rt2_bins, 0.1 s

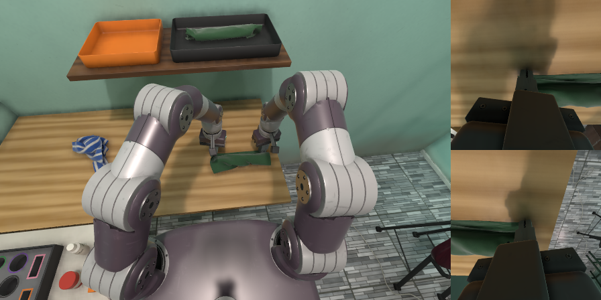R 453 -207 774, 1 0 -100, 24 -97 0, 2. L 461 -6 775, -1 0 -100, -23 -97 0, 2. Base. Head -6 56. Camera 12 -8 1457, 55 -5 -83, -10 -100 0

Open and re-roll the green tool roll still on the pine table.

0 127 128 133 128 128 128 255 127 129 133 128 128 128 255 128 128 128 128 128
